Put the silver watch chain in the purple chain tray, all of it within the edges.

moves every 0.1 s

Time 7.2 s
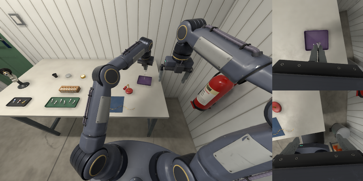C549 R547584340500600500599500488110e577536268 L520613405510595529594500467002e470564325

L503498506500500500500
hold
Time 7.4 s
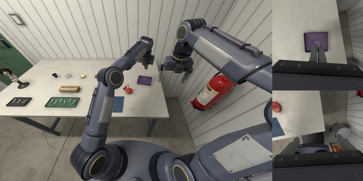C549 R547584340500600500599500488110e577536268 L521613408510595528594500467002e473567326

hold
hold
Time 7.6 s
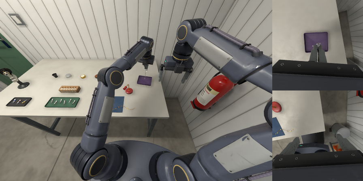C549 R547584340500600500599500488110e577536268 L521613408510595528594500467002e473567326

hold
hold
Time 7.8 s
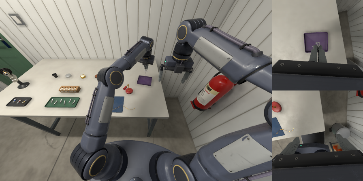C549 R547584340500600500599500488110e577536268 L521613408510595528594500467002e473567326

hold
hold
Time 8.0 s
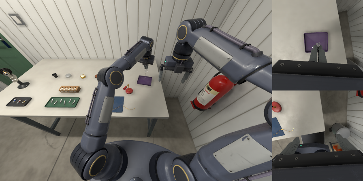C549 R547584340500600500599500488110e577536268 L521613408510595528594500467002e473567326

hold
hold
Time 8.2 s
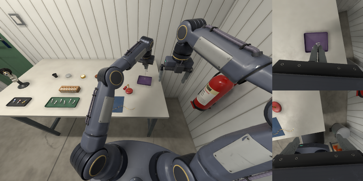C549 R547584340500600500599500488110e577536268 L521613408510595528594500467002e473567326

L499500499
L499506499
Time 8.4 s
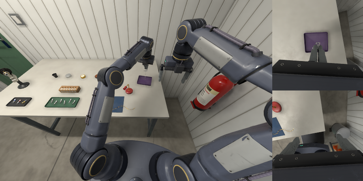C549 R547584340500600500599500488110e577536268 L521613408510595528594500467002e473567326

L500514499499500500500
L500523499
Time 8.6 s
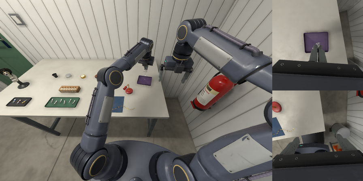C549 R547584340500600500599500488110e577536268 L521616408510596528594500467002e472567327

L500530498499500501500
L499532498499500501500
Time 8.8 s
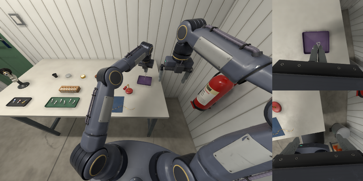C549 R547584340500600500599500488110e577536268 L522622408509596527594500467002e471568327

L500533499498500500500
L500531499
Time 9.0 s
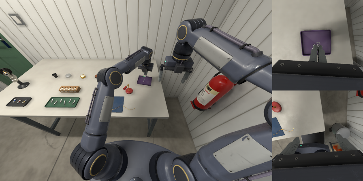C549 R547584340500600500599500488110e577536268 L522630408509596526594500467002e471569329

L500531499499500500500
L499525499
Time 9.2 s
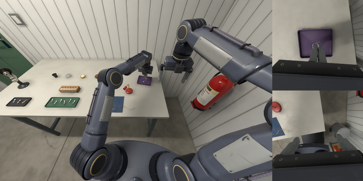C549 R547584340500600500599500488110e577536268 L522637408509596525594500467002e471571330

L499520499
L500516499500500500500
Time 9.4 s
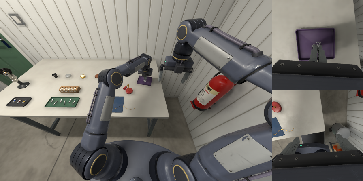C549 R547584340500600500599500488110e577536268 L522642408509596525594500467002e471572331

L500513499
L500507499
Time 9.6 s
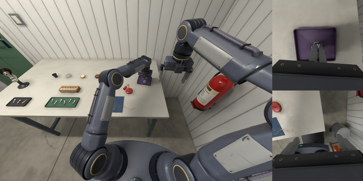C549 R547584340500600500599500488110e577536268 L522645408509597525594500467002e471573331

hold
hold
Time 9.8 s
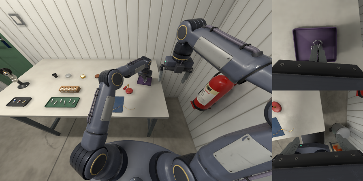C549 R547584340500600500599500488110e577536268 L522646408509597525594500467002e471574331

hold
hold
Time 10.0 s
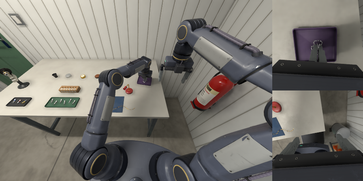C549 R547584340500600500599500488110e577536268 L522646408509597525594500467002e471574331

L499499499500500500527
hold
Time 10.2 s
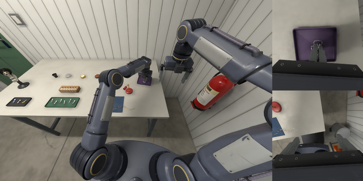C549 R547584340500600500599500488110e577536268 L522646408509597525594500467002e471574331

hold
hold
